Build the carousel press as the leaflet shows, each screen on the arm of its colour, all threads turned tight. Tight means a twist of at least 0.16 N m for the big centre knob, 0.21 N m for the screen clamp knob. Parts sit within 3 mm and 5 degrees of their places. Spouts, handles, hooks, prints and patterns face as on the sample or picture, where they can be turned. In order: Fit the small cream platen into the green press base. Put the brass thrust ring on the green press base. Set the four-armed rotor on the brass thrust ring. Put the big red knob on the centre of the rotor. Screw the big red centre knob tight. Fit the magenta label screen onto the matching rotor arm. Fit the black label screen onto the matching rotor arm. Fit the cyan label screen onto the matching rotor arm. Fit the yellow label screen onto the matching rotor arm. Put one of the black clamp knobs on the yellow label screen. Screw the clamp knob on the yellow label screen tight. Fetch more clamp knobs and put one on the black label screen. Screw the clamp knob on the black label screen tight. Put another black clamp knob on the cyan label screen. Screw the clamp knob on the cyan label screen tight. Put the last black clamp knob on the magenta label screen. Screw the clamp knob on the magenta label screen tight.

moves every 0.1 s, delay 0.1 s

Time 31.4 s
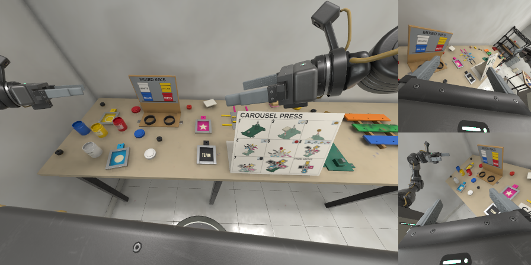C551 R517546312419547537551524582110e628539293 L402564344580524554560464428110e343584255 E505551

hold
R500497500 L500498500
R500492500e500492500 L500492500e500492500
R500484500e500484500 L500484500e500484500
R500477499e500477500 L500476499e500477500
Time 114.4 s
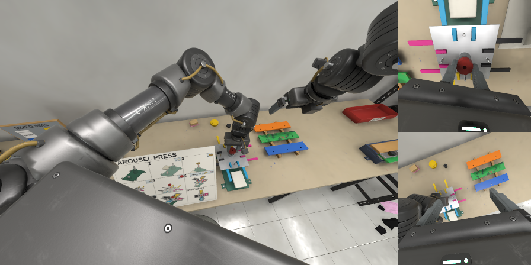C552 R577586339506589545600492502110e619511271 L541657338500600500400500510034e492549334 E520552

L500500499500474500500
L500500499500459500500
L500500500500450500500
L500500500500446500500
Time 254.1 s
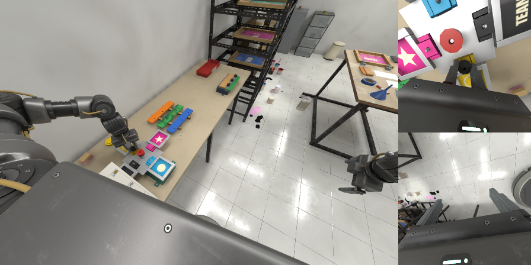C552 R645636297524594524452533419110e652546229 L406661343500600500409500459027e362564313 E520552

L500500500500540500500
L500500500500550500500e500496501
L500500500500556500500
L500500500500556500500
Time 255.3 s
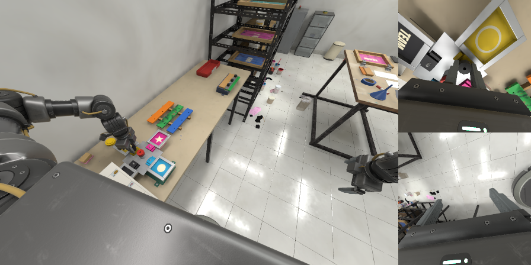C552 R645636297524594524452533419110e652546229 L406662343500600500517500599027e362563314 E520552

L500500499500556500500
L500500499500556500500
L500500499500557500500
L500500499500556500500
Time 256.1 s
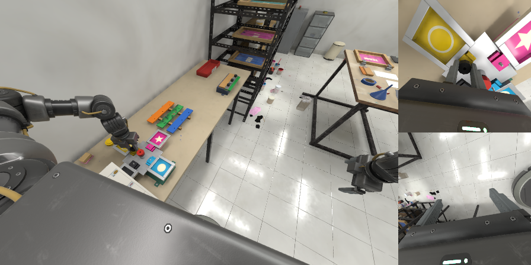C552 R645636297524594524452533419110e652546229 L406661343500600500598500482027e362562314 E520552

L500500500500557500500
L500500500500557500500
L500500499500556500500
L500500499500556500500
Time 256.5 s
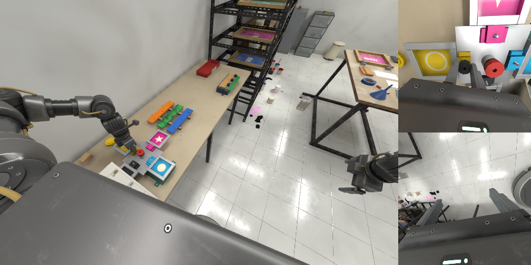C552 R645636297524594524452533419110e652546229 L406662343500600500556500417027e362562314 E520552

L500500499500557500500e500496501
L500500500500555500500
L500500500500547500500
L500500500500536500500
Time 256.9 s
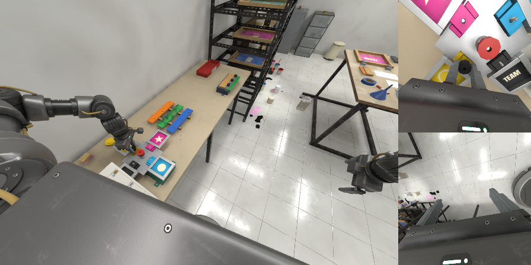C552 R645636297524594524452533419110e652546230 L406662343500600500482500402027e362561314 E520552

L500500500500520500500
hold
hold
hold
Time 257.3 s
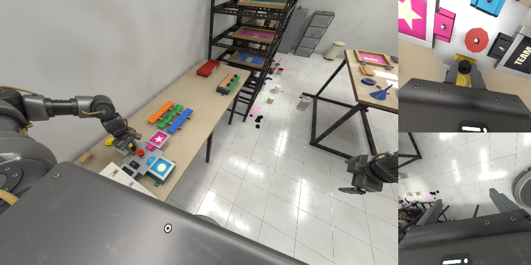C552 R645636297524594524452533419110e652546229 L406662343500600500459500409027e362561314 E520552

L500500500500488500511
L500500500500475500500
L500500500500460500500
L500500499500450500500
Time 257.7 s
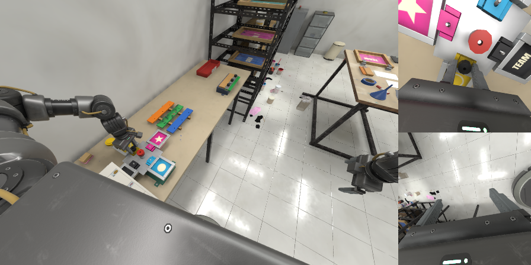C552 R645636297524594524452533419110e652546229 L406662343500600500474500404038e362561314 E520552

L500500500501446500500
L500500500501445500500e500499500
L500500500500444500500
L500499500500444500500
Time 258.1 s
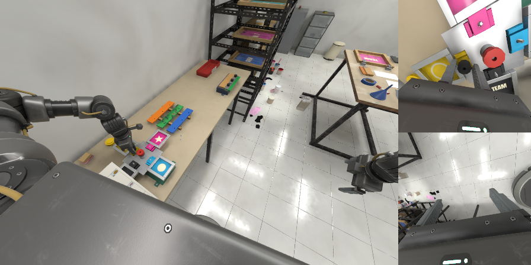C552 R645636297524594524452533419110e652546229 L406662343500600500545500411038e362562314 E520552

L499500500500443500500
L500500500500443500500
L500500500500444500500
L500500500500444500500e500498501
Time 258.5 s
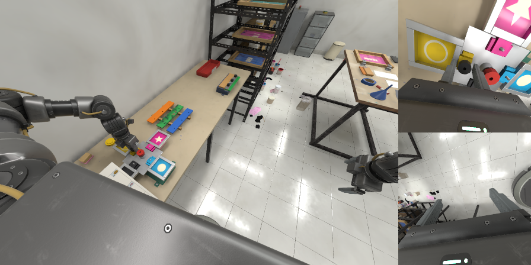C552 R645636297524594524452533419110e652546230 L406662343500600500598500479038e362563314 E520552

L500499500500444500500
L500499500500444500500
L500500499500444500500
L500500499500444500500
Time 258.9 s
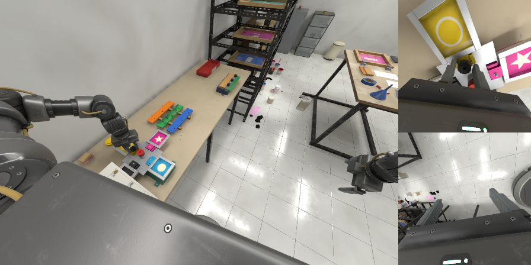C552 R645636297524594524452533419110e652546229 L406661343500600500584500554038e362562314 E520552

L500500500500443500500
L500500500500444500500
L500500500500444500500
L500499500500444500500e501499501
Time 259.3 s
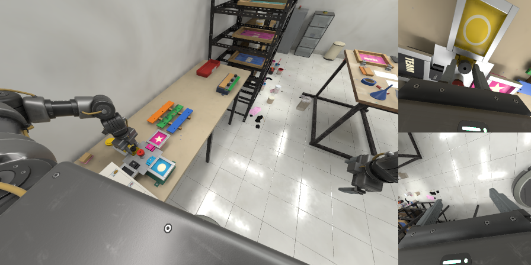C552 R645636297524594524452533419110e652546229 L406662343500600500530500595038e362563313 E520552

L500499500500444500500
L500500500500444500500
L500500500500444500500
L500500500500444500500
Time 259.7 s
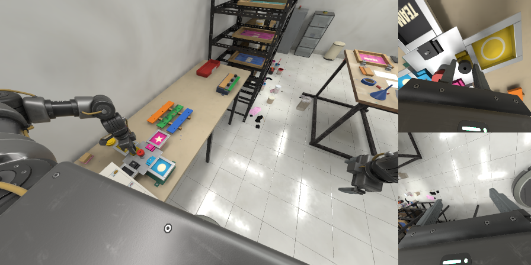C552 R645636297524594524452533419110e652546229 L406662343500600500454500589038e362563313 E520552

L500500499500444500500
L500500500500444500500e499497500
L500500500500444500500
L500499500500446500500
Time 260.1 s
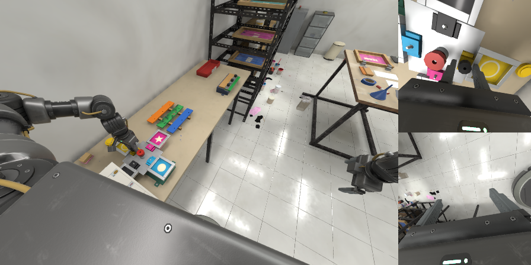C552 R645636297524594524452533419110e652546229 L406662343500600500405500530038e362564313 E520552

L500500500500454500500
L500500500500465500462
L500500500500480500500
hold
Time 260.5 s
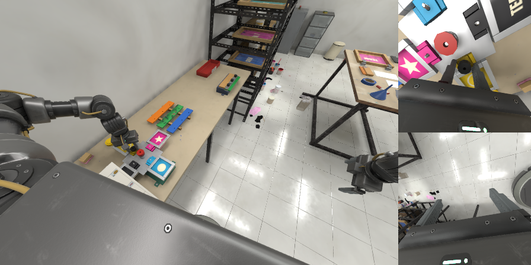C552 R645636297524594524452533419110e652546229 L406661343500600500406500466038e362564313 E520552

L500500500500499500500
hold
hold
L500500500500502500500
L500500500500512500500
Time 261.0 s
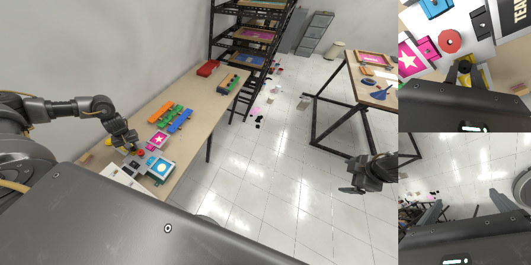C552 R645636297524594524452533419110e652546230 L406661343500600500408500460027e362564313 E520552

L500500500500525500500
L500500500500539500500
L500500500500549500500
L500500499500554500500
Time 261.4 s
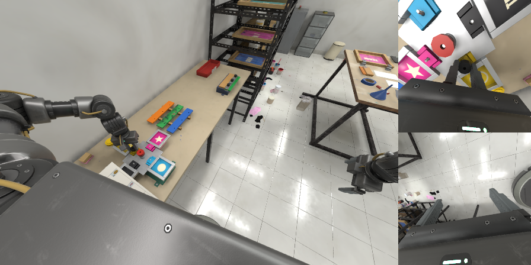C552 R645636297524594524452533419110e652546229 L406661343500600500400500499027e362564313 E520552

L500500499500556500500e500496501
L500500499500556500500
L500500500500557500500
L500500500500556500500
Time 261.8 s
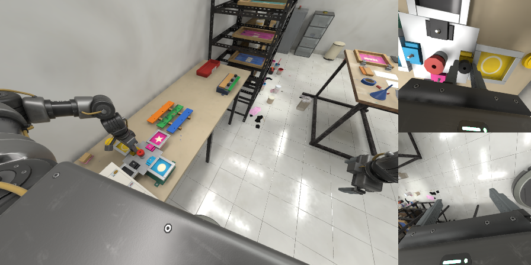C552 R645636297524594524452533419110e652546229 L406661343500600500422500563027e362563313 E520552

L500500500500556500500
L500500500500556500500
L500500500500556500500
L500500500500555500500
